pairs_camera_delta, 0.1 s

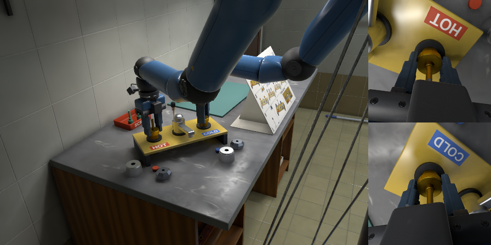R 72 -19 1151, 5 89 45, -38 43 -82, 38. L -109 25 1085, 5 89 45, -76 33 -56, 38. Base. Camera 601, -5 -89 -45

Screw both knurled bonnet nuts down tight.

R: position x=+0 y=+0 z=+0 grip=+15 | L: position x=+1 y=+0 z=-1 grip=+15 | base forward=+0 left=+0 turn_left=+0.0
